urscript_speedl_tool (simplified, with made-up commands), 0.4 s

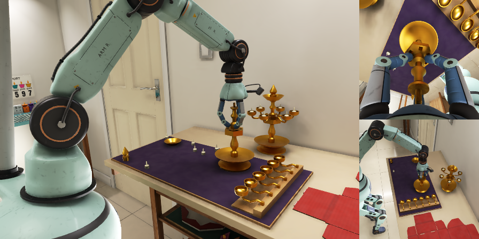R 181 245 845, 0 100 0, -60 0 -80, 26, tips 0 -24 145, 15 13 145, -17 9 146. Base. Camera 418, -1 25 97, 100 6 0

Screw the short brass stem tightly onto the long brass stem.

speedl(in_tool([0.001, 0.000, 0.000, 0.00, 0.01, -2.23]), a=5)
rq_move(213)
set_thumb([0.000, 0.004, 0.000])
set_index([0.000, 0.000, 0.000])
set_middle([0.000, 0.000, 0.000])
set_base([0.000, 0.000, 0.000])
